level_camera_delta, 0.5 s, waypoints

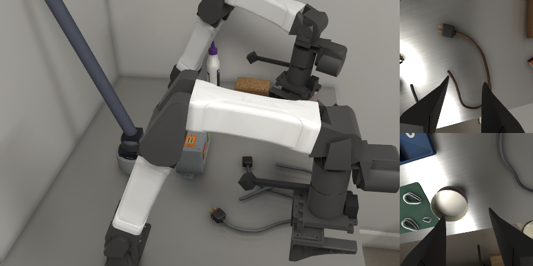R 148 610 464, 3 100 -2, 21 2 98, 75. L 191 631 946, -7 99 10, 60 -4 80, 58. Camera 1532, -2 61 79, 100 4 0

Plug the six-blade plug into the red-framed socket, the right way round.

L448513408508560503490
